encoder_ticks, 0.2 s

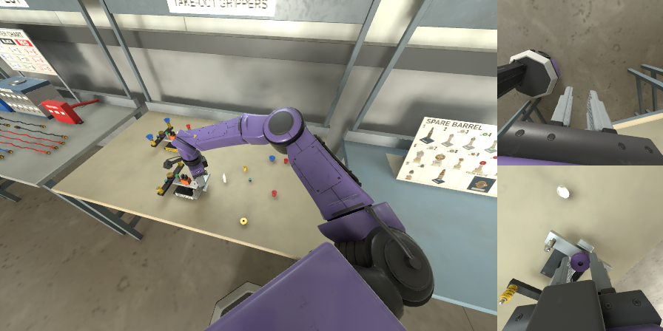R joints 105 11 54 68 96 78 -66, 589 -71 96, 0 0 -100, -100 0 0, 33. L joints 134 104 62 126 -37 -137 2, 351 429 221, 0 0 -100, 96 27 0, 26. Torso joints 734. Base. Head -30 48. Camera 118 -39 668, 58 -33 -75, -50 -87 0
3239,2173,2658,2820,3139,2940,1297,33,3568,3229,2753,3478,1623,485,2074,26,734,0,0,2048,1708,2598

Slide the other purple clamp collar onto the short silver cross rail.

3232,2171,2658,2815,3138,2935,1298,23,3568,3228,2753,3477,1623,485,2074,26,734,0,0,2048,1708,2598
